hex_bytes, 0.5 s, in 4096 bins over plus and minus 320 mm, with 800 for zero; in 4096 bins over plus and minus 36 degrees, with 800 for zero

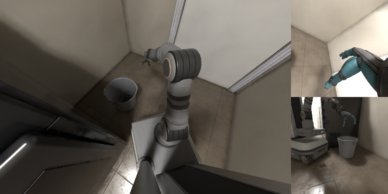R 18 525 622, 10 96 25, -26 -22 94, 81, tips 13 -10 103, 18 89 104, 3 90 105. Camera 968, 0 87 49, 100 0 0

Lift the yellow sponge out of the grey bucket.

C8266D90BC74949629000800800800800800800800800800
